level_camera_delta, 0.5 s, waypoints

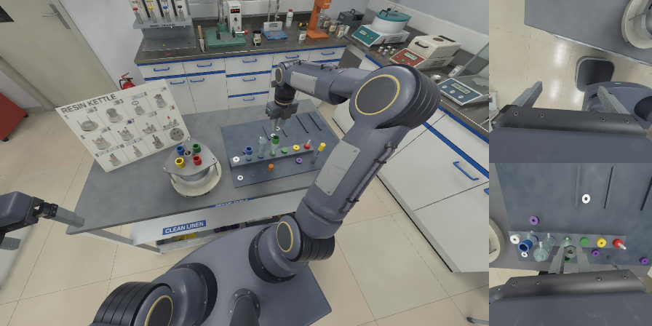R 140 478 518, 0 100 0, 93 0 37, 22. L -427 372 79, 0 100 0, 93 0 37, 110. Base. Head -22 55. Camera 658, 0 82 57, 100 0 0

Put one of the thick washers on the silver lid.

R328481406500459501478 L500500500500500500500 B500500500
